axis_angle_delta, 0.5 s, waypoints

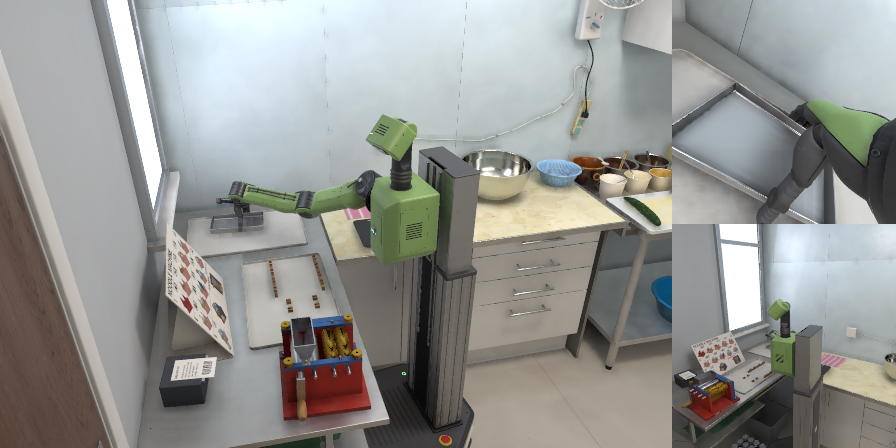R 468 -683 856, 0 -2 -100, -22 -98 2, 96, tips 16 -31 112, 21 115 119, 4 113 122, -12 112 119. Base. Camera 706 1384 1973, -27 -83 -49, -95 32 -3

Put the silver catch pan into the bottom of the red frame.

position: 0.0 0.1 -0.1; rotation: -0.02 -0.49 -0.87 0.1; thumb: -0.2 2.0 1.0; index: 0.0 -1.9 0.6; middle: 0.1 -1.1 0.1; ring: 0.0 -0.6 0.2
base: 0.0 0.0 0.0
